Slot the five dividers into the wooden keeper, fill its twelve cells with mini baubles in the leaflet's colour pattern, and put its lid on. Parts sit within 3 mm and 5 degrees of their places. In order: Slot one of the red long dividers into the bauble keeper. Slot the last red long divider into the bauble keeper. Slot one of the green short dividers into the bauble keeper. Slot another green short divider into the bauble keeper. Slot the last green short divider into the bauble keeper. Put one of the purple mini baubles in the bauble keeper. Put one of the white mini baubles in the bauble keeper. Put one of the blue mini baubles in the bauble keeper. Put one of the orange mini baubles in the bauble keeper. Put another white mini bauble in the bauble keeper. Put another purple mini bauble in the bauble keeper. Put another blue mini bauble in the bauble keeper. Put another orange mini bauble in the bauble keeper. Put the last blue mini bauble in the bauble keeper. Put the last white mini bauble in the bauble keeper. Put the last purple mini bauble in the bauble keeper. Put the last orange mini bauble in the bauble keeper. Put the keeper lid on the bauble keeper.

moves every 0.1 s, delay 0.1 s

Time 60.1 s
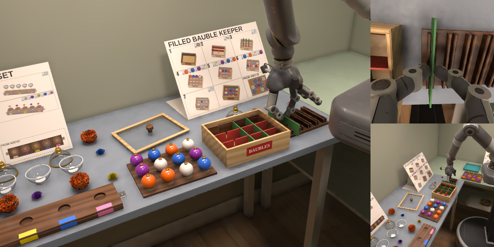C530 R572652515508600505589491545001t500487676i530624657m500511678r470624657e545506454

R500498500t500499500m500499500
R500493500t500502499i500497502m500495498r500497502
R500484499i500494505r500493505
R499474499t500504499i500493506m500494498r500493506
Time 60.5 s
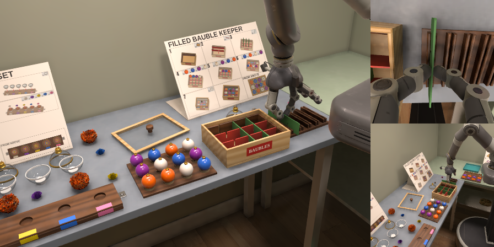C530 R571650515508600505589491545000t500487676i530623659m500510678r470623659e546505453

R491468495i500493505m500495498r500495504
R480467489i500492506r500495504
R468472482499501499500r500493505
R459479478499502499500
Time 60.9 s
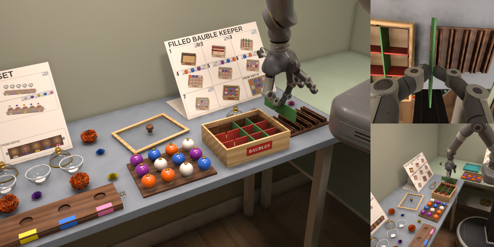C530 R565636511507600505589491544000t500487676i530614665m500510678r470616664e549497442

R455485476e491503458
R454490475500501500500e491506461
R454495474500502500500i500499501e492508466
R454498475
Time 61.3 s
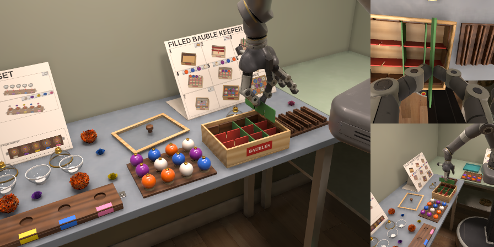C530 R546630500508600504590491542000t500487676i530612667m500510678r470611667e546497423

R458501478499501500500
R463504480499501500500
R471508484
R479511489
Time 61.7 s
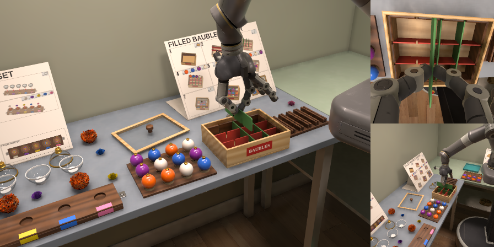C530 R527631489509599504591490540000t500487676i530611668m500510678r470611667e542503410

R488511494500501501500
R495508498
R500506499
hold
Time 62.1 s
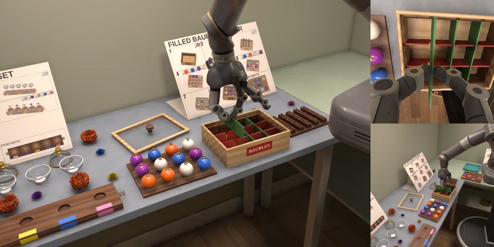C530 R524635488509600504591490540000t500487676i530611668m500510678r470611667e540506410

hold
hold
hold
R500502501
R500505501
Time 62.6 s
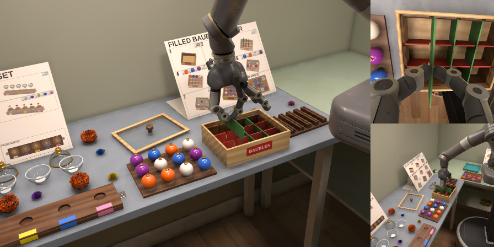C530 R524636488508600504591491540000t500487676i530611668m500510678r470611667e540506410

R501507500
R501509500
R500511500499500501500
R500513500
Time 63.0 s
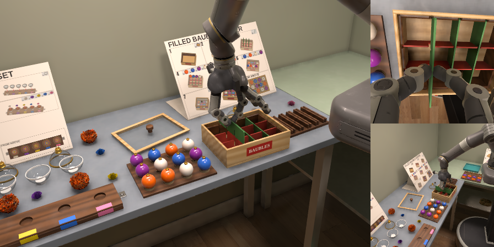C530 R524640488508600503591491540000t500487676i530611668m500510678r470611667e538508412

R500514500
R500515499
R500516500
R500516501
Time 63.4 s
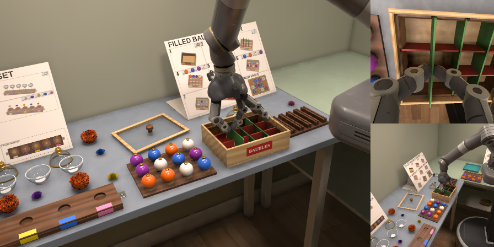C530 R524646488508600503591492540000t500487676i530611668m500510678r470611667e536511413

R500514500
R500511499
R500507500
R500504501
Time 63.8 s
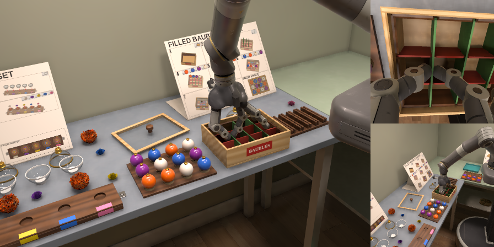C530 R524652488508600503591492540000t500487676i530611668m500510678r470611667e533515415

R500502500
hold
hold
hold
Rt500502499m500498499
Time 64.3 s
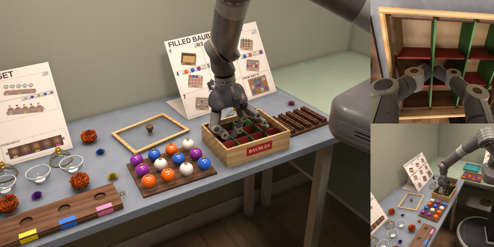C530 R524652488508600503591492540000t500487676i530611668m500510678r470611667e533515416

Rt500500499m500499500
Rt500498500m500501500
Rt500497500m500503500
Rt500496500m500504500
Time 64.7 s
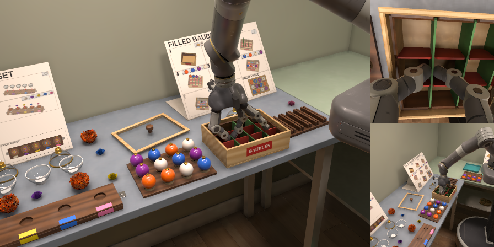C530 R524652488508600503591492540002t500486676i530611668m500511679r470611667e533515416

Rt500496500m500504500
Ri500506496r500506496
Ri500510493r500510493
Ri500510492r500511492
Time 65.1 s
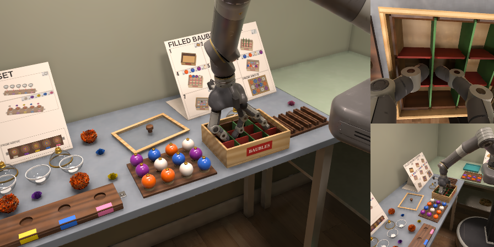C530 R524652488508600503591492540010t500482676i530617664m500515678r470616664e533515416

Rr500507494
Ri500505496r500504496
hold
Ri500505496
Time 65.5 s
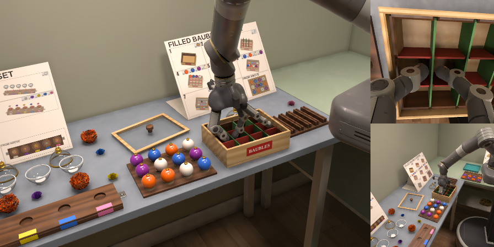C530 R524652488508600503591492540010t500482676i530621660m500515678r470620661e533515416

R500497500r500503497
R500492500
R500486500500499500500i500501498r500503497
R499480500500497500500r500503497
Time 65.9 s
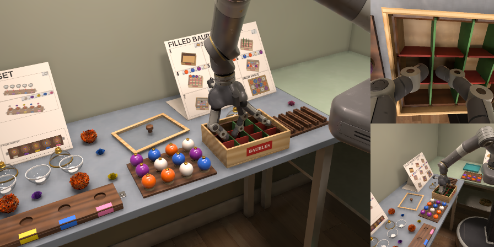C530 R524650488508600503591492540010t500482676i530623659m500515678r470619662e534514415

R495479499500494501500i500503497r500503497
R491482498499490502500r500503497
R489486498498487503500r500503497e510487502
R489489498498486503500r500504496
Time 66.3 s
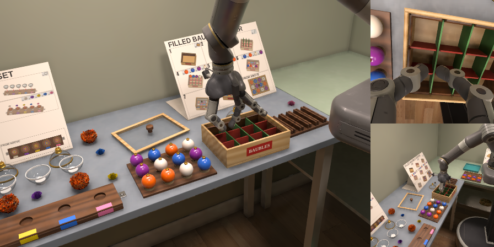C530 R520641487504600503585495553010t500482676i530622660m500515678r470616664e539506414

R490492497498487502500i500505496
R491494498498489502500r500506495
R493497499499492502500i500503497
R495499499499494502500i500500499
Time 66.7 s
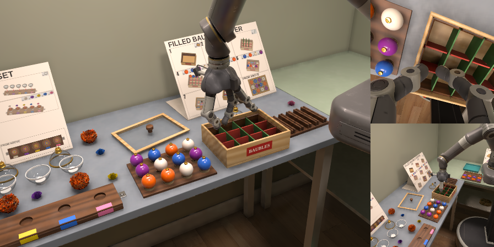C530 R517638486501600501575499566010t500482676i530625657m500515678r470616664e541503416

R497502499i500499501r500505496
R499505500500499500500r500505496
R500505500r500505496
Rr500505496
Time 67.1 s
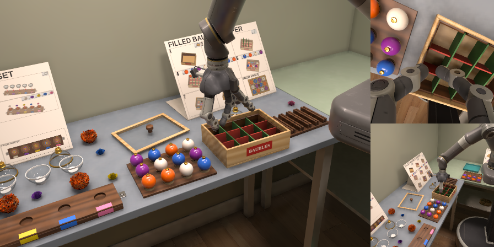C530 R516640485500600500572500569010t500482676i530625657m500515678r470621660e542503418

hold
hold
Rt500497501m500504501
Rt500479507m500522506r500502498
Rt500452507m500548506
